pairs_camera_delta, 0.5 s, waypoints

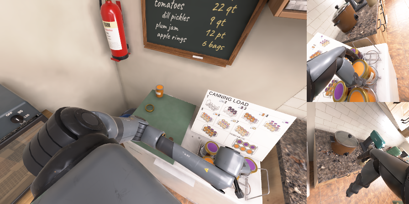R 626 281 149, 2 66 75, 97 -20 15, 96, tips 17 -13 122, 29 106 123, 6 107 125, -18 107 121. L 351 318 529, -1 66 75, -99 11 -11, 64, tips 16 -7 124, 27 -88 125, 6 -89 124, -14 -42 57. Base. Camera 740, 0 -66 -75

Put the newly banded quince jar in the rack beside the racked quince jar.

R: position x=+0 y=+0 z=+0 | L: position x=-1 y=+20 z=+21 rotation rx=+0.0 ry=+0.1 rz=-0.1 grip=-15 thumb thumb_x=+3 thumb_y=-35 thumb_z=-6 index index_x=-1 index_y=+19 index_z=-1 middle middle_x=+0 middle_y=+18 middle_z=-3 ring ring_x=+0 ring_y=+1 ring_z=+0 | base forward=+0 left=+0 turn_left=+0.0
